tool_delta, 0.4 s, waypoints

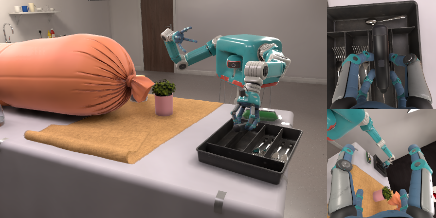R 146 193 1787, 58 7 -81, -77 -25 -58, 126, tips 0 -73 123, 72 0 123, 0 72 123, -72 0 123. L 282 418 939, -27 88 -40, -95 -32 -6, 37, tips 0 26 123, 27 0 123, 0 -24 122, -31 0 122. Camera 516, -1 34 94, 100 3 0

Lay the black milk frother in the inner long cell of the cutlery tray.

R500500500500500500500 L494493519499500500485t500490496i487500496m500511496r509500498
